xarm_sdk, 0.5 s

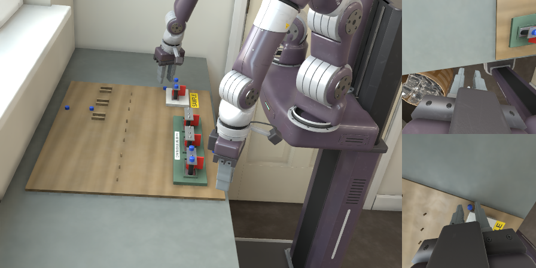R 431 -349 52, 9 -17 -98, -87 -50 0, 28. L 292 366 146, 0 0 -100, -34 -94 0, 24. Base. Camera 448 1184 759, -9 -85 -52, -99 5 11
right.set_servo_cartesian([430.6, -349.0, 52.0, 179.8, -11.2, -60.3])
right.set_gripper_position(254)
left.set_servo_cartesian([291.6, 365.9, 145.8, 179.8, -0.1, -19.7])
left.set_gripper_position(215)
base.move(0.0, 0.0, 0.0)

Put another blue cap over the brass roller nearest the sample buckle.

right.set_servo_cartesian([431.2, -352.0, 25.0, 179.8, -11.7, -60.8])
left.set_servo_cartesian([291.3, 365.9, 145.9, 179.8, -0.1, -19.7])
base.move(0.0, -0.1, 0.0)
